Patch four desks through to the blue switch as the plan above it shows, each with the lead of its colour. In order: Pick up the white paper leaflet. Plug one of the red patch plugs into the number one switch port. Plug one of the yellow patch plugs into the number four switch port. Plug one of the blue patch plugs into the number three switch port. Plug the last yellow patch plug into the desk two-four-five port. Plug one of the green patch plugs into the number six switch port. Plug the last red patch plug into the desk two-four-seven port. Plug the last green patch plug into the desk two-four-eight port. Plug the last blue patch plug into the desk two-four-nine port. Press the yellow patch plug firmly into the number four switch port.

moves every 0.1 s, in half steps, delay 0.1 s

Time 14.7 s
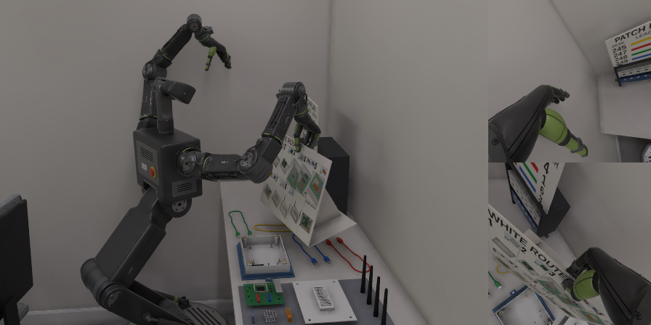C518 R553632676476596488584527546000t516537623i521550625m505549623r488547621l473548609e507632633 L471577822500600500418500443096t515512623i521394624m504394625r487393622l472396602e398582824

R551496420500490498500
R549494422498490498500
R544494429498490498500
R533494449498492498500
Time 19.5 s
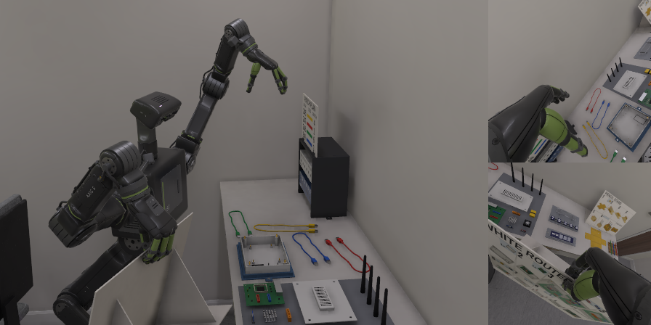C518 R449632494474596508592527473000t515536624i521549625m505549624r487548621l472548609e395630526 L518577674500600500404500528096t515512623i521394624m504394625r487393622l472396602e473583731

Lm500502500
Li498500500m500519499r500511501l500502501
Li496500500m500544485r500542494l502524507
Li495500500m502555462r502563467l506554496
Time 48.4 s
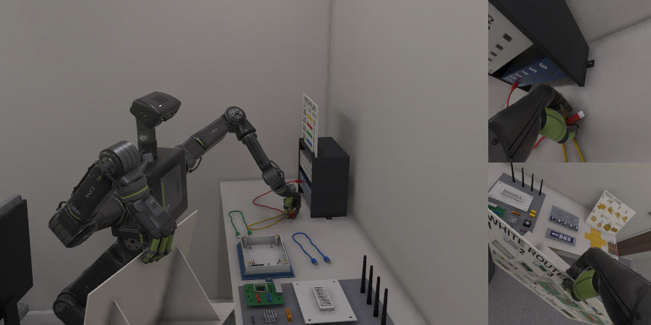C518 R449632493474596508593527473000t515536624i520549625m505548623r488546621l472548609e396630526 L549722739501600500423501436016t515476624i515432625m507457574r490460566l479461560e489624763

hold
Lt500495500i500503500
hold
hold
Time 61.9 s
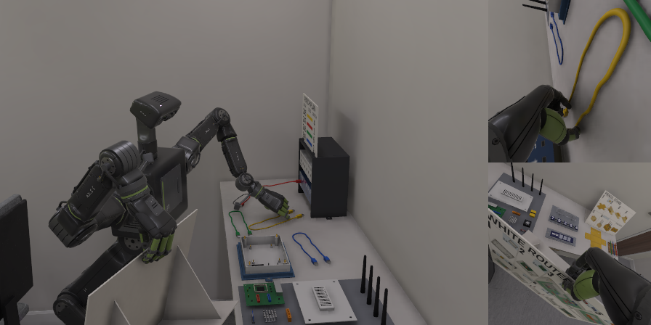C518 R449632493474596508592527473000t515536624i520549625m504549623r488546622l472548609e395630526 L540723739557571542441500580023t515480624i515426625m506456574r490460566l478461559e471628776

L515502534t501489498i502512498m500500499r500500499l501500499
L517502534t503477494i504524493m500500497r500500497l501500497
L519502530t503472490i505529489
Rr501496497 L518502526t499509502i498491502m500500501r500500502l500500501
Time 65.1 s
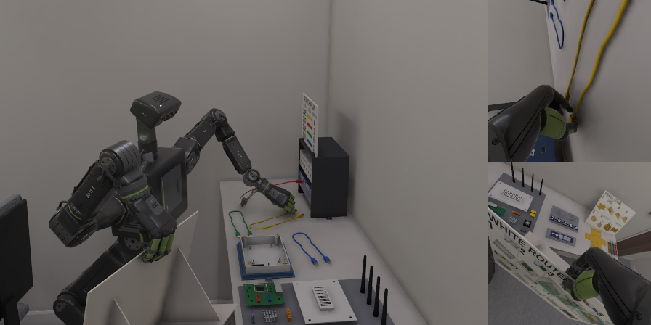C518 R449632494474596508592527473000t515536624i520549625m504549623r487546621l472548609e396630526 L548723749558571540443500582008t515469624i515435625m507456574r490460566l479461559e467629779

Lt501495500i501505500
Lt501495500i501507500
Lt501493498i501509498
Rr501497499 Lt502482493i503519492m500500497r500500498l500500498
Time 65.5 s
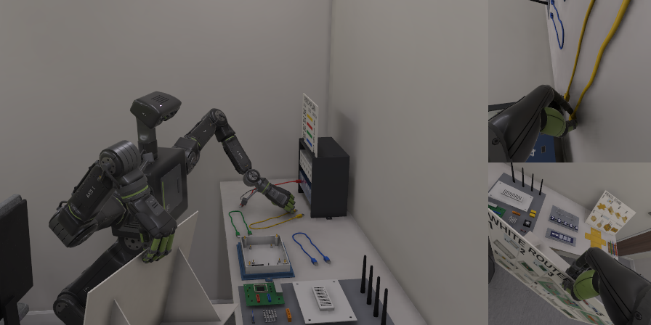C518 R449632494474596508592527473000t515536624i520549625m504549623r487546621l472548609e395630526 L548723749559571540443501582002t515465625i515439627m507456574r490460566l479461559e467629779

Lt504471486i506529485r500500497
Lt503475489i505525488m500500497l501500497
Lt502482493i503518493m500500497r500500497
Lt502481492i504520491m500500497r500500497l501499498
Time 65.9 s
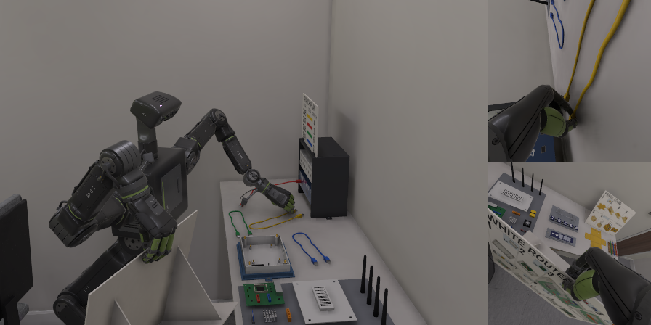C518 R449632494474596508592527473000t515536624i520549625m504549623r488547622l472548609e395630526 L548723749558571540443501582000t515464624i516441625m507456571r490460563l479460556e467629779

Lt502477491i504523490m500500497l500500498
Lt503474489i505526488m500500497r500500497l500500498
L496504501500500502500t504472487i503529486m500500497l500500498
Lt506472487i503529485m500500497r499499497l500499498
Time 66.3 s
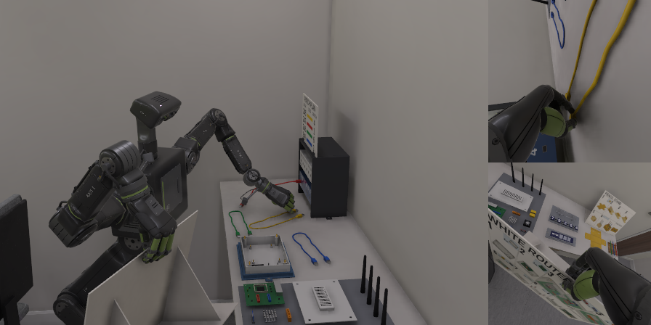C518 R449632494474596508592527473000t515536624i520549625m504549623r488546621l472548609e396630526 L548722749559570540443501582000t513463624i519441626m507456567r491460560l479460554e467629779

L500496502t507472487m500500497l500499498
L500490502m500499498
L500482502t507476490i505524489m500499498r500499499l500499499
L500478502t506484494i503517494r500499499l500499499
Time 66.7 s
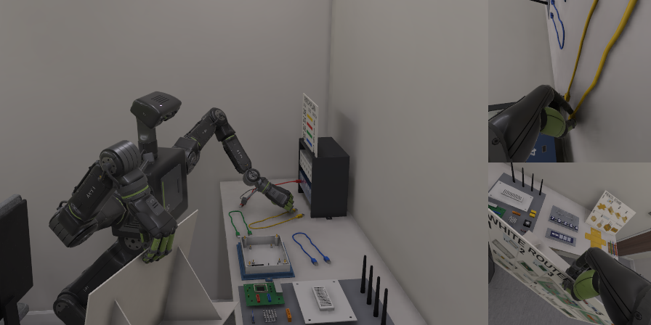C518 R449632494474596508592527473000t515536624i520549625m504549623r488546621l472548609e395630526 L548722749558571540443500582000t513463624i516441625m507456564r490459557l479459552e467628778

L500480502t504487496i502513496
L500488502r500499499
Lt501487496i502514495r500498499
hold
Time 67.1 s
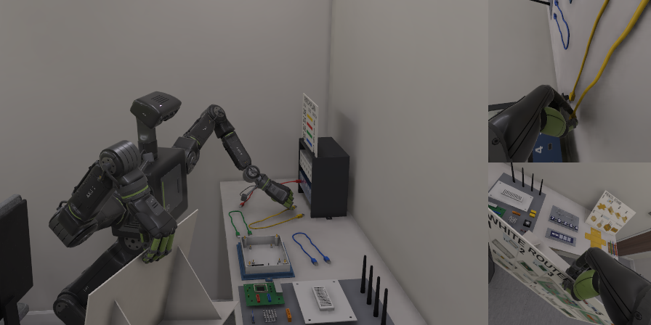C518 R449632494474596508592527473000t515536624i520549625m504549623r488546621l472548609e395630526 L547718749558571540443500582001t516464624i516440626m507455562r490458556l478458551e466625777

L500498500
hold
hold
Le491510507
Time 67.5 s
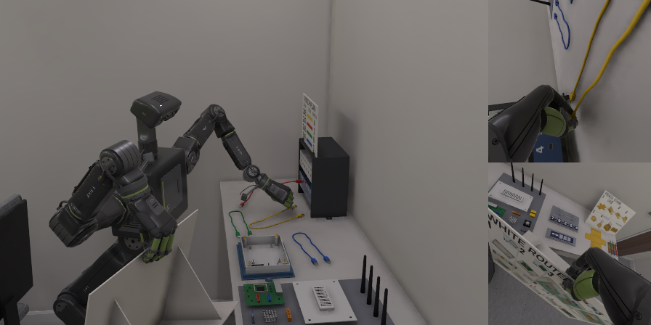C518 R449632494474596508592527473000t515536624i520549625m504549623r488546621l472548609e395630526 L548718749558571540443500582002t516464624i516441625m507455562r490457555l478458551e466624777

Le480522515
Le478524515
L500500502e480522513
Le480522513
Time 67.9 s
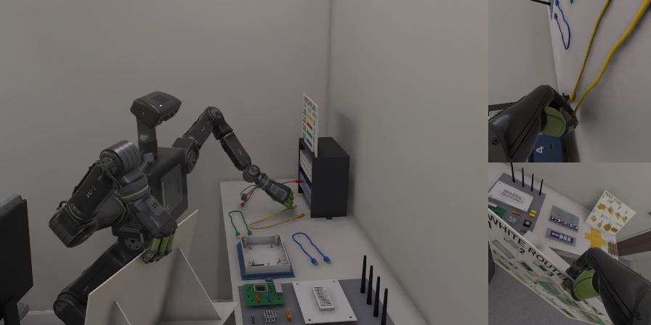C518 R449632494474596508592527473000t515536624i520549625m504549623r488546621l472548609e396630526 L548718749558571540443500582002t516464624i516441625m507455562r490457555l478458551e462629780

Le483522511
Le483520511
Le487518508
L500496502500502500500e487514506
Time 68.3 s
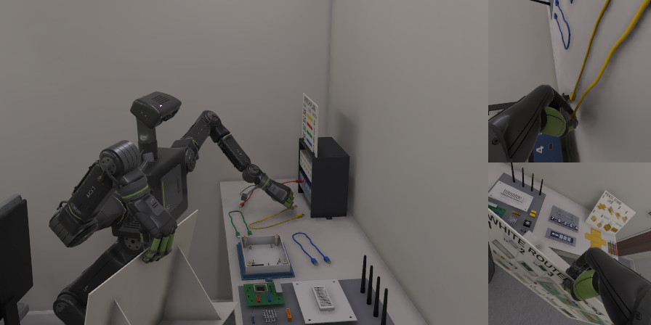C518 R449632494474596508592527473000t515536624i520549625m504549623r488546621l472548609e396630526 L548718749558571540443500582002t516464624i516441625m507455562r490457555l478458551e458633782

L499492506498506500500
L500482514498512498500
L498470525496522501500
L495460531496530501500
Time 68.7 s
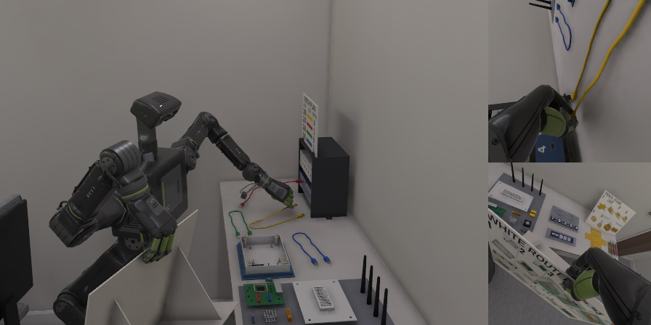C518 R449632494474596508592527473000t515536624i520549625m504549623r488546621l472548609e396630526 L548715751561571535449501586002t516464624i516441625m507455562r490457555l478458551e453633783

L491456534494534501500t501484494i503515494
L491454536494534503500t501481493i503518493
L493456537494534503500t502478491i504521491
L496458541494536501500t503475489i505524489
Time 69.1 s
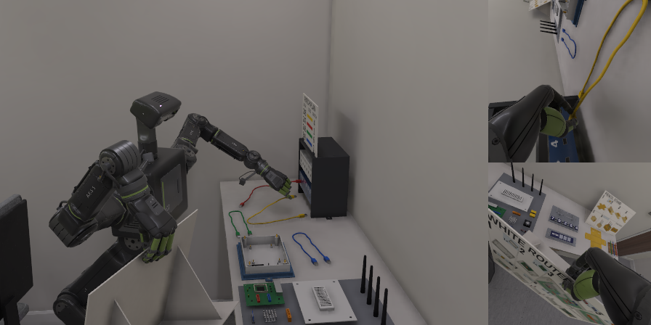C518 R449632494474596508593527473000t515536624i520549625m504549623r488546621l472548609e396630526 L546707757566572519469503595001t515464624i516441625m507455562r490457555l478458551e444636785

L498462541494534501500t503472487i505527487
L502466538496530503500t503471487i505529486
L510476529496522503500i506529486
L521484519498514500500
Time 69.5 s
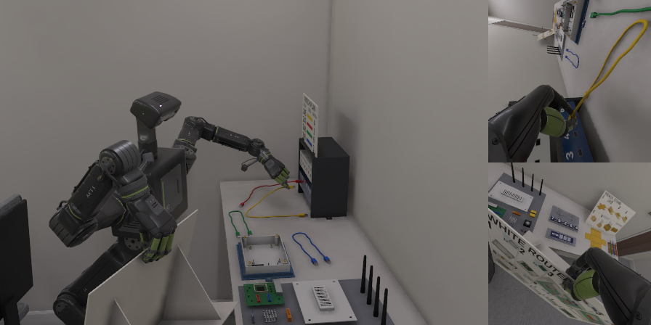C518 R449632494474596508592527473000t515536624i520549625m504549623r488546621l472548609e396630526 L546698766568574498495507600000t515463624i516441625m507455562r490457555l478458551e445640786

L524492511t503476489i504524489
L519498503500502502500t503484494i503517494
Lt502488495i502513495
L502498500500500500500
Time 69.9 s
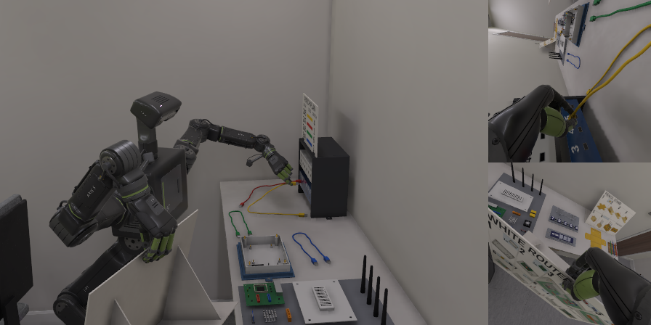C518 R449632494474596508592527473000t515536624i520549625m504549623r488546621l472548609e396630526 L550697767567574494500508600001t515464624i516440626m507455562r490457555l478458551e450642786

hold
Lt502486496
L500500502
L504504501500498500500
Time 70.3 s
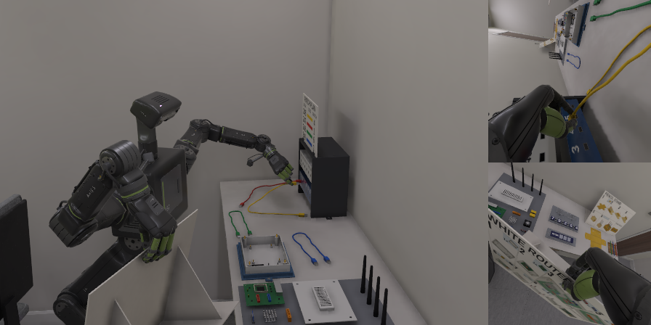C518 R449632494474596508592527473000t515536624i520549625m504549623r488546621l472548609e396630526 L550697767567574494500507600002t515464624i516441625m507455562r490457555l478458551e449642786

L508510501498498500500
L512516500498496500500
L514520502498494500500
L516522502496494503500
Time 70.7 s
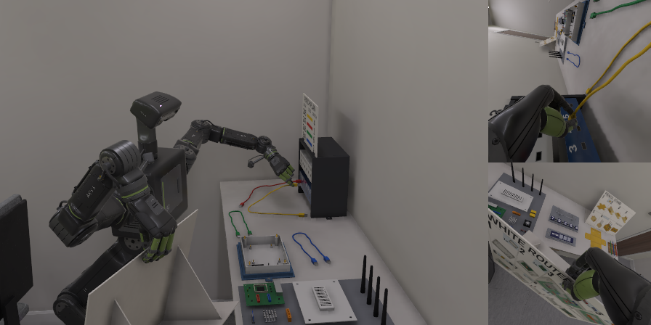C518 R449632494474596508592527473000t515536624i520549625m504549623r488546621l472548609e396630526 L551699767567574495498508600001t515464624i516441625m507455562r490457555l478458551e451643785

L516522502496494503500
L516522502498494500500
Rt498524489r501496498 L514518502498494500500
L510510500
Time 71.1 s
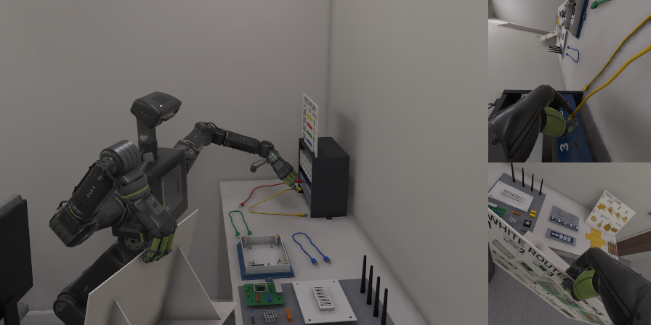C518 R449632494474596508592527473000t515536624i520549625m504549623r488546621l472548609e396630526 L555704768566575496493511599001t515464624i516441625m507455562r490457555l478458551e455645785

L506506501500498500500
hold
hold
hold
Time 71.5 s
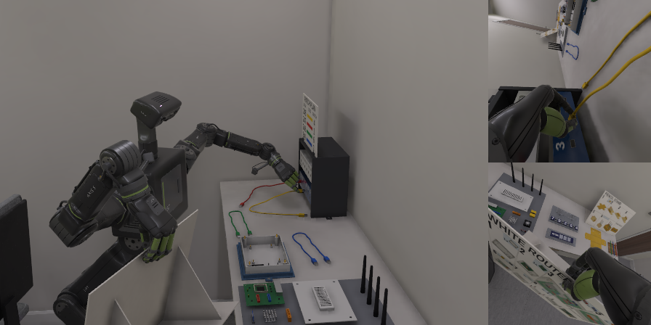C518 R449632494474596508592527473000t515537624i520549625m504549623r488546621l472548609e396630526 L556706768566575497492511599001t515464624i516441625m507455562r490457555l478458551e456646785

L500498500
hold
L500498498
hold
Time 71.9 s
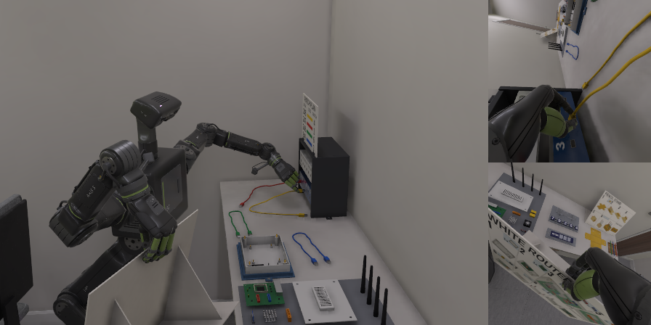C518 R449632494474596508592527473000t515537624i520549625m504549623r488546621l472548609e396630526 L556706768566575497492511599001t515464624i516441625m507455562r490457555l478458551e456646785

hold
hold
L502500502498500502500
L505500503497502505500
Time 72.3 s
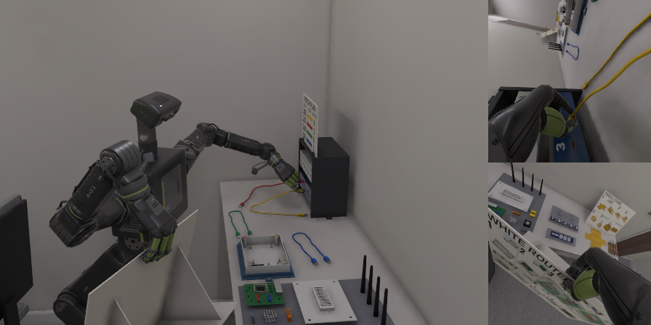C518 R449632494474596508592527473000t515537624i520549625m504549623r488546621l472548609e396630526 L556706768566575497492511599001t515464624i516441625m507455562r490457555l478458551e456646785

L506500501
L508500501
L508498501
L508498501
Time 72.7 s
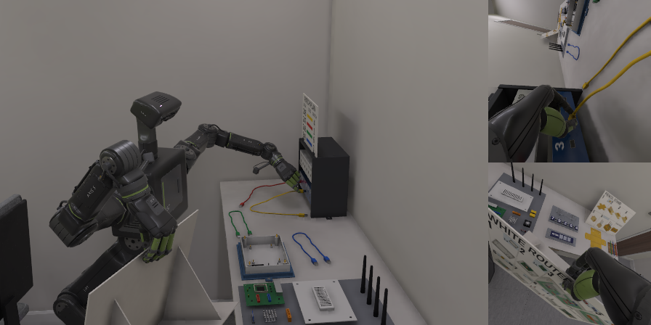C518 R449632494474596508592527473000t515537624i520549625m504549623r488546621l472548609e396630526 L558706768565576495493512599001t515464624i516441625m507455562r490457555l478458551e458647784

L508498501t503484494i503515495
L510500502t503480492i503517493
L512500502t503477491i503520492
L514500502t503475489i504524490
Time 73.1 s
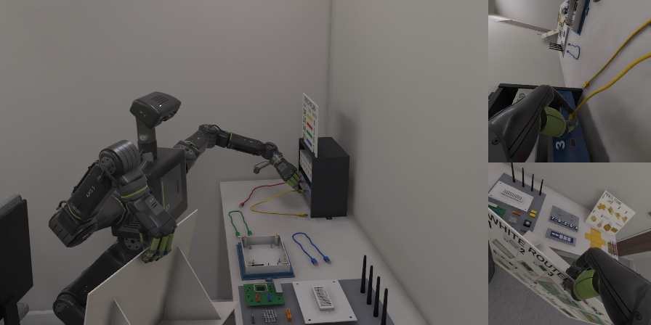C518 R449632494475596508593527473000t515537624i520549625m504549623r488546621l472548609e396630526 L558706768564576495493512599001t516464624i517441625m507455562r490457555l478458551e459648784

L502500500500500500500t503472487i505526488
Lt502471486i505528487
hold
Li505529486
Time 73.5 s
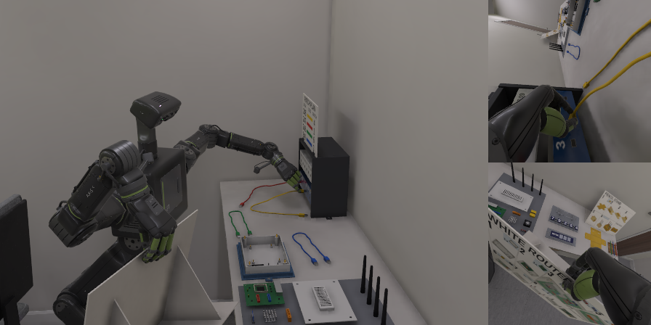C518 R449632494474596508592527473000t515537624i520549625m504549623r488546621l472548609e396630526 L559706768564576495493512599000t517463624i516440625m507455562r490457555l478458551e459648784

hold
hold
L496500499500498500500t502476489i504527487
L490500498t500484494i502519492
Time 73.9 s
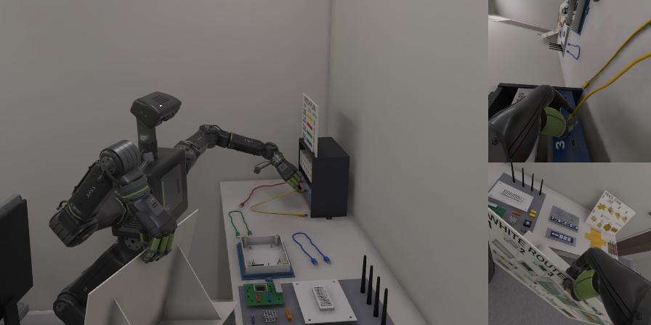C518 R449632494474596508592527473000t515537624i520549625m504549623r488546621l472548609e396630526 L558706768564576495493512599000t517462623i517440626m507455562r490457555l478458551e459648784

L488500498t500489496i501514495
L488498500
hold
Lt501487496
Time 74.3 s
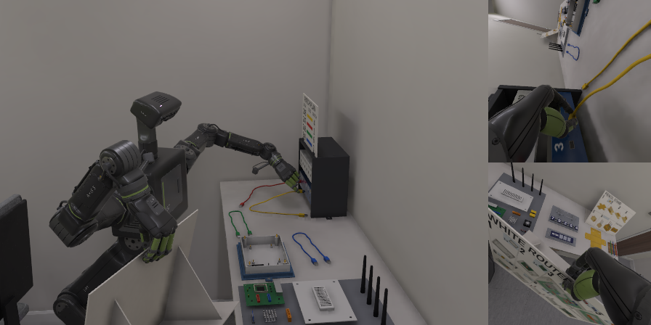C518 R449632494474596508592527473000t515537624i520549625m504549623r488546621l472548609e396630526 L556706767564576496492512599001t516464624i516440625m507455562r490457555l478458551e457646785

L500500500
hold
hold
hold
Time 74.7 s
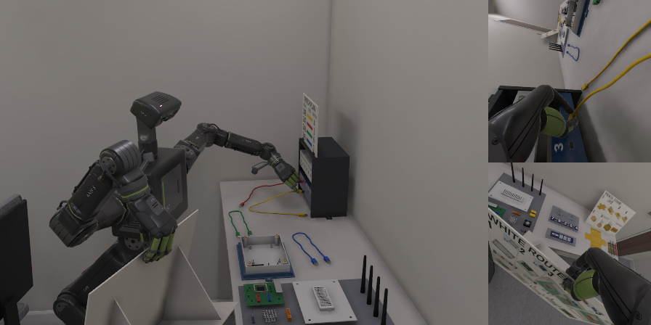C518 R449632494474596508592527473000t515537624i520549625m504549623r488546621l472548609e396630526 L556706767564576496492512599001t516464624i516440625m507455562r490457555l478458551e456646785

L502498502500504500500
L509496503498512502500
L510496502498512502500
L510500502
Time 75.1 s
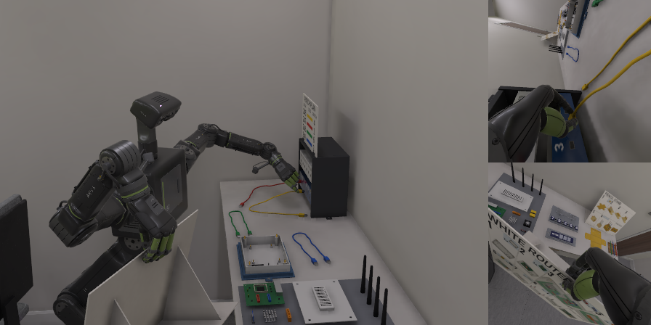C518 R449632494474596508592527473000t515537624i520549625m504549623r488546621l472548609e396630526 L557706768564577492497513599001t516464624i516440625m507455562r490457555l478458551e460648784

L509500503
L506498501
L508498501t500485495i502515495
L510498500t500482493i503518493
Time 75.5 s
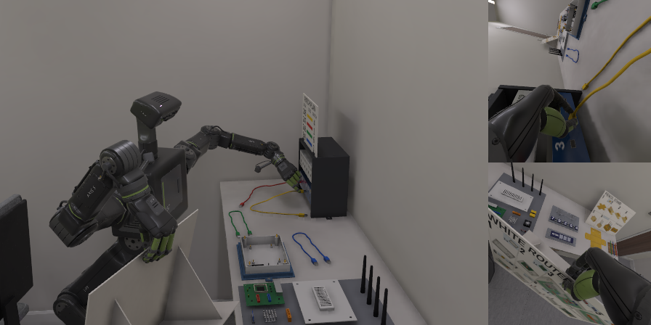C518 R449632494474596508592527473000t515537624i520549625m504549623r488546621l472548609e396630526 L558706768563577491498513599001t516464624i516440625m507455562r490457555l478458551e461649783

L512498500t501479492i504521492
L514500502t501476490i504524490
L514500502t501474488i504526488
L502500500500500500500t502471486i503528486
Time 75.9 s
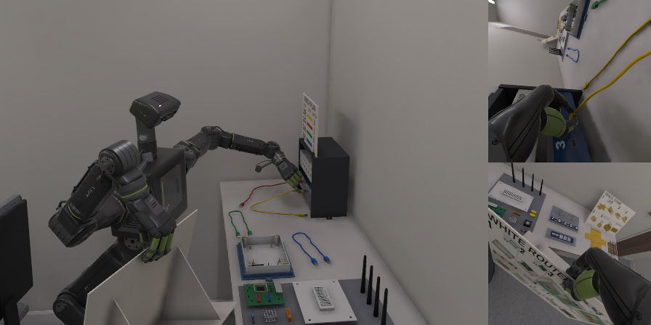C518 R449632494475596508593527473000t515537624i520549625m504549623r488546621l472548609e396630526 L559706768563577491498513599001t516464624i519441625m507455562r490457555l478458551e462649783

L501500496
hold
hold
hold
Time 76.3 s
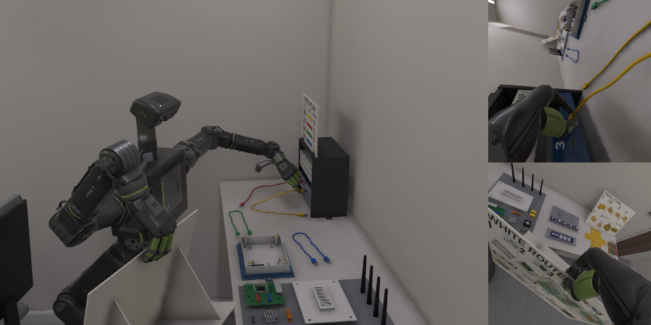C518 R449632494475596508593527473000t515537624i520549625m504549623r488546621l472548609e396630526 L558706768563578491498513599000t515464624i516441625m507455562r490457555l478458551e461649783

hold
L502500498
L498500498
L494500499
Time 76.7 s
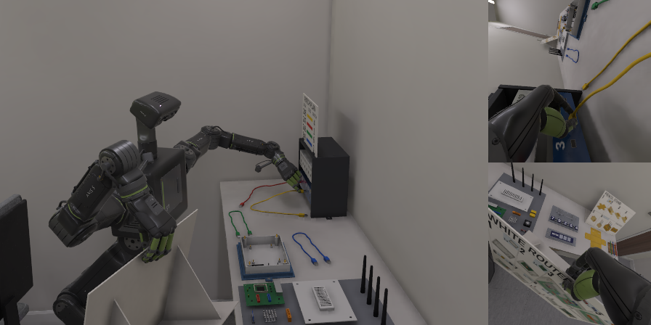C518 R449632494474596508593527473000t515537624i520549625m504549623r488546621l472548609e396630526 L558706768563577491498513599000t515464624i516441625m507455562r490457555l478458551e461649783

L492500499t503478491i504521491
Lt502486495i502514495
Lt502487496i502513496
hold
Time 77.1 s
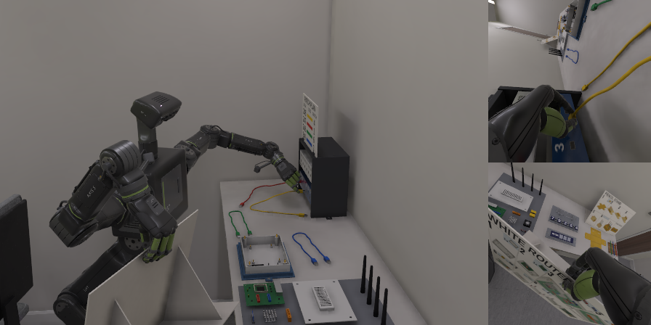C518 R449632494474596508592527473000t515537624i520549625m504549623r488546621l472548609e396630526 L557706768563577491498513599001t515464624i517441625m507455562r490457555l478458551e460648784

hold
hold
hold
L498498502
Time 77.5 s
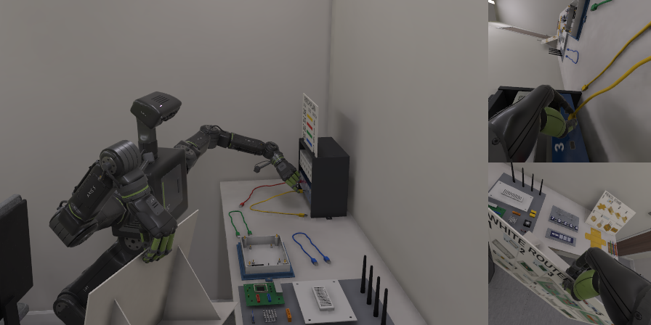C518 R449632494474596508592527473000t515537624i520549625m504549623r488546621l472548609e396630526 L557706768563577491498513599001t514464624i516440626m507455562r490457555l478458551e460648784

hold
hold
hold
L500500500498496500500
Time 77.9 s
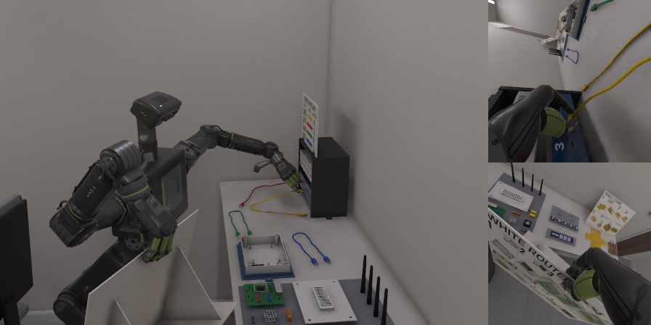C518 R449632494474596508592527473000t515537624i520549625m504549623r488546621l472548609e396630526 L557706768563577491498513599001t514464624i516440626m507455562r490457555l478458551e460648784

L500500500493486505500
L502498500493484507500
L508498499496492503500
L510498500
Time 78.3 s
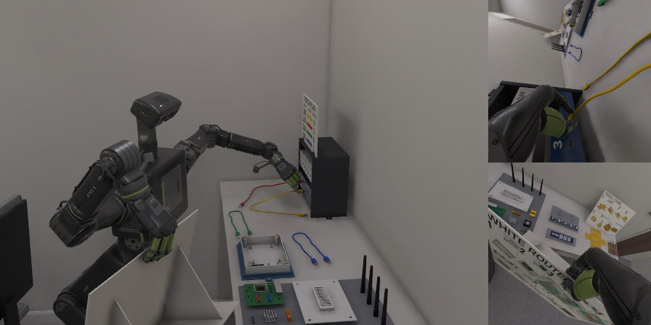C518 R449632494474596508592527473000t515537624i520549625m504549623r488546621l472548609e396630526 L557706768561579493490516598001t514464624i516440626m507455562r490457555l478458551e459647784

L508500501
L506500501
L506498501
L508498501t502485495i502515494
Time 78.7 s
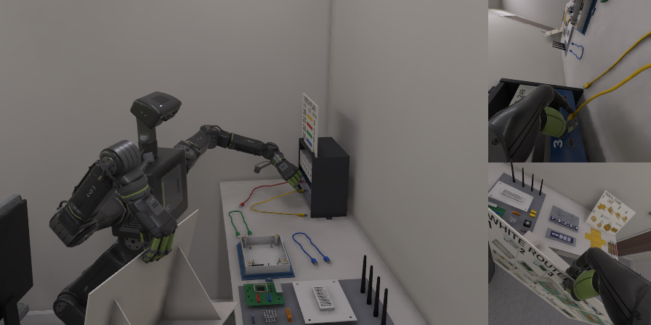C518 R449632494474596508592527473000t515537624i520549625m504549623r488546621l472548609e396630526 L558706768561579493490517598001t515464624i516440626m507455562r490457555l478458551e460648784

L510498502t503482493i503518492
L510500502t503479492i504521491
L513500504t502476490i504523490
L514502502t502474489i503526488
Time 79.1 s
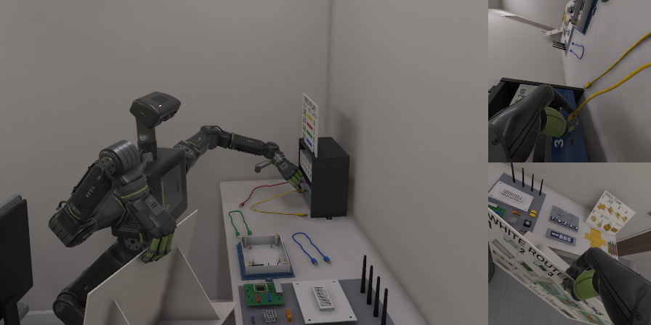C518 R449632494475596508593527473000t515537624i520549625m504549623r488546621l472548609e396630526 L559706768561579493489517598001t516464624i518441625m507455562r490457555l478458551e461649784

L514502502t501472487i501529486
L512502502t503472487
L502500500500500500500
L502500500
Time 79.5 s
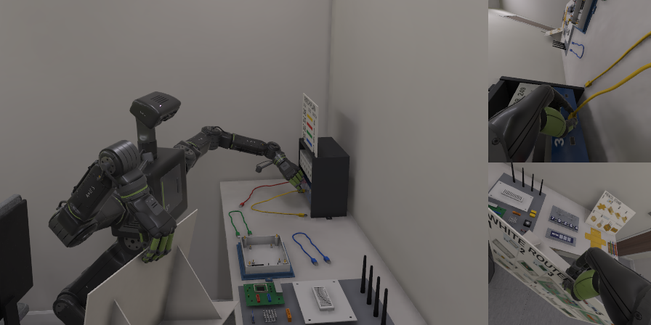C518 R449632494475596508593527473000t515537624i520549625m504549623r488546621l472548609e396630526 L560706768561579493490517598000t516463624i517440625m507455562r490457555l478458551e462649783

hold
Rt498523490
hold
hold
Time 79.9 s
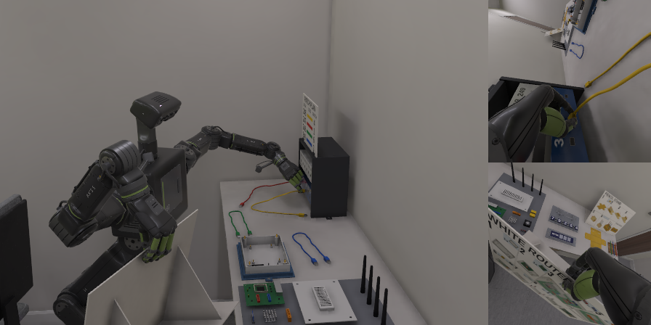C518 R449632494474596508592527473000t515537624i520549625m504549623r488546621l472548609e396630526 L560706768561579493490517598000t515463624i516440625m507455562r490457555l478458551e461649783

L507500503
L509500505t505465482i507536480
L517500506500498498500t506464480i508538478
L525500506
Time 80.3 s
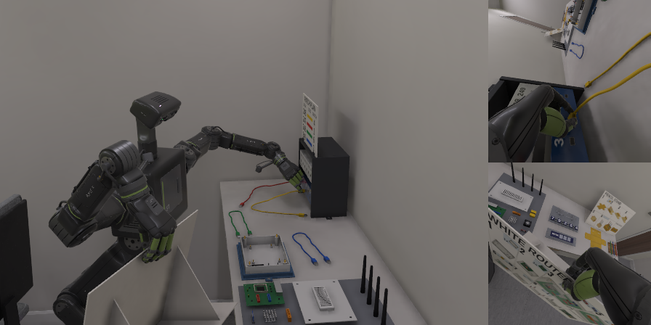C518 R449632494475596508593527473000t515537624i520549625m504549623r488546621l472548609e396630526 L560706768561579493490517598000t515463624i516440625m507455562r490457555l478458551e462649783

L531500507i508538477
L534500509
L529502508
L515502506
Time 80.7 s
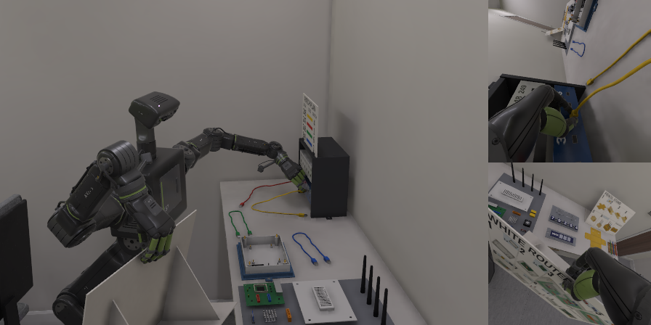C518 R448632493475596508593526473000t515537624i520549625m504549623r488546621l472548609e396630526 L563706769561579493490517598000t518461623i516440625m507455562r490457555l478458551e465651782

L505502505
L496502503
L492502501
L488502500
